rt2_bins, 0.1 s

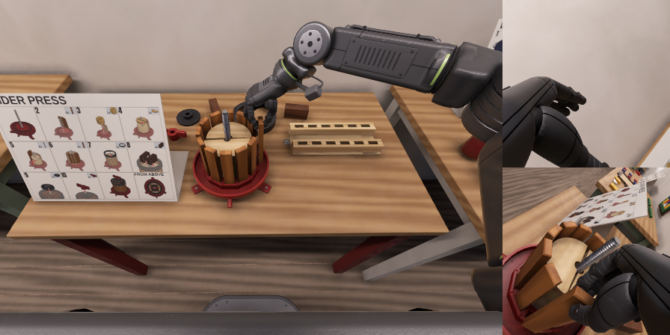R 522 -20 213, 0 0 -100, 0 100 0, 7, tips 13 27 104, 21 47 106, 6 48 105, -9 36 47, -19 35 42. L 451 405 419, 55 -27 -79, -71 34 -62, 81, tips 13 10 103, 18 -89 104, 3 -90 105, -11 -90 102, -24 -88 86. Base. Head 0 54. Camera 126 2 583, 58 0 -82, 0 -100 0

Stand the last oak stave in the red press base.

0 128 128 128 128 128 128 255 128 128 128 128 128 128 128 128 128 128 128 128 128 128 128 128 128 128 128 128 128 0 128 128 128 128 128 128 128 128 128 128 128 128 128 128 128 128 128 128 128 128
